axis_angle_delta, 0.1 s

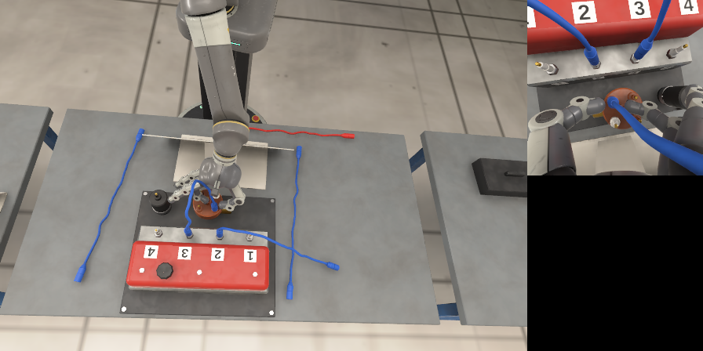R 638 136 127, 42 -8 -90, -4 -100 7, 30, tips 0 -28 159, 30 117 163, 0 25 160, -30 119 161. Base. Camera 955 244 1055, -43 2 -90, -18 98 11

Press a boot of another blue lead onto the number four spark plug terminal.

position: -0.1 0.0 0.4; rotation: 0.32 0.94 -0.08 0.1; gripper: 3.9; thumb: 0.0 -0.5 -0.1; index: 0.0 0.8 -0.6; middle: 0.0 0.4 0.0; ring: 0.0 0.6 -0.4
base: 0.0 0.0 0.0
